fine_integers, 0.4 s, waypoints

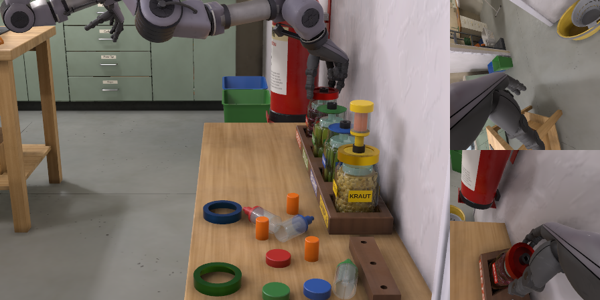R 540 -490 141, -1 -1 -100, 96 26 -1, 80, tips 15 -1 124, 25 94 125, 5 94 125, -11 40 66, -27 38 59. L 274 436 180, -48 47 -74, -87 -29 39, 96, tips 15 12 123, 26 -105 124, 5 -106 125, -16 -106 122, -40 -102 103. Base. Camera -376 -1706 507, 44 84 -33, 88 -47 0
53955,-49005,14109,-19046,-24977,269,7964,1521,-80,12436,2477,9363,12545,500,9405,12522,-1130,4000,6566,-2704,3756,5909,27398,43589,17971,-22076,18368,11180,9600,1502,1197,12309,2592,-10542,12444,500,-10619,12530,-1612,-10638,12167,-3972,-10202,10318,0,0,0

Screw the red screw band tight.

54018,-49107,14206,-8374,-30265,-3,7963,1535,-115,12434,2439,9404,12541,500,9435,12525,-1156,3991,6494,-2706,3761,5947,27416,43630,17995,-22064,18357,11190,9600,1500,1195,12309,2592,-10541,12444,500,-10617,12530,-1612,-10637,12167,-3972,-10202,10319,-11,-10,0
